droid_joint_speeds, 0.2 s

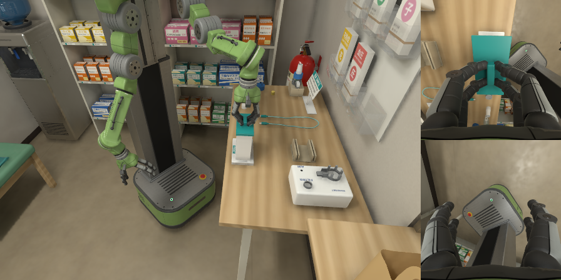R joints 74 -29 30 42 33 -64 59, 161 -272 604, 17 23 -96, -58 -76 -29, 126, tips 18 -74 147, 18 74 147, -18 74 147, -18 -74 147. L joints -17 -10 67 40 41 -119 98, 503 67 934, 1 -1 -100, -76 -65 0, 8, tips 19 12 146, 18 -12 146, -18 -12 146, -18 12 146. Torso joints 822. Base. Camera 982 -546 1508, -56 50 -66, 69 73 -3

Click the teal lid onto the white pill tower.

[0.00, 0.00, 0.00, 0.00, 0.00, 0.00, 0.00, 0.00, 0.000, 0.000, 0.000, 0.000, 0.000, 0.000, 0.000, 0.000, 0.000, 0.000, 0.000, 0.000, 0.00, 0.01, -0.03, 0.00, -0.02, 0.03, -0.02, 1.00, 0.000, 0.000, 0.000, 0.000, 0.000, 0.000, 0.000, 0.000, 0.000, 0.000, 0.000, 0.000, 0.000, 0.000, 0.000, 0.00]
